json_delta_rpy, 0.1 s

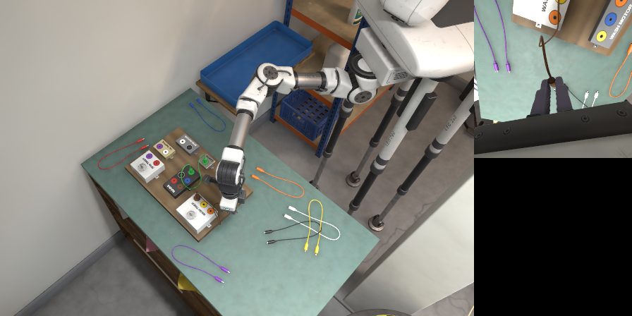R 787 264 179, -6 5 -100, -50 -86 -1, 11. Base. Camera 965 807 1385, -17 -51 -84, -96 29 2

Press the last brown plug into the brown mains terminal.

{"arm": {"position": {"x": 11.0, "y": -25.5, "z": 3.6}, "rotation": {"roll": -2.2, "pitch": -5.2, "yaw": 5.8}, "grip": 0.00}}
